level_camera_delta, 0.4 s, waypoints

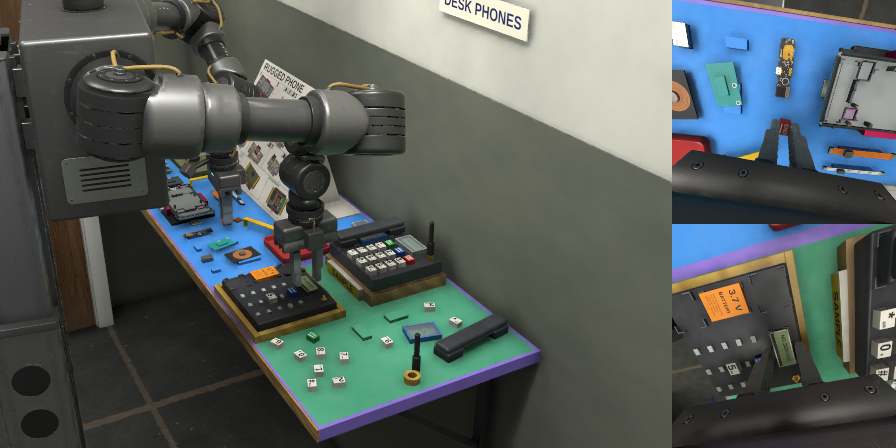R -59 827 1407, 0 100 0, 88 0 47, 31. L -247 853 1715, 0 100 0, -38 0 93, 14. Base. Camera 881, 0 45 89, 100 0 0

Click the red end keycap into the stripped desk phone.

R539469464500540500500 L523461450500526500486 B500500500
